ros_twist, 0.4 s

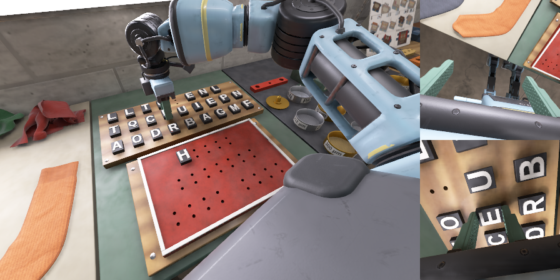R 626 -197 842, 0 0 -100, -98 20 0, 37. L 378 210 1134, 0 0 -100, 0 -100 0, 110. Base. Head -38 48. Camera 217 -49 1170, 53 -41 -74, -61 -79 0

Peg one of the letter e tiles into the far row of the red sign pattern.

right_twist: {linear: {x: -0.087, y: 0.007, z: 0.065}, angular: {x: 0.00, y: 0.00, z: 0.00}}
right_gripper: {position: 0.027}
left_twist: {linear: {x: 0.000, y: 0.000, z: 0.000}, angular: {x: 0.00, y: 0.00, z: 0.00}}
left_gripper: {position: 0.110}
cmd_vel: {linear: {x: 0.000, y: 0.000}, angular: {z: 0.000}}
head: {pan: 0.00, tilt: 0.00}
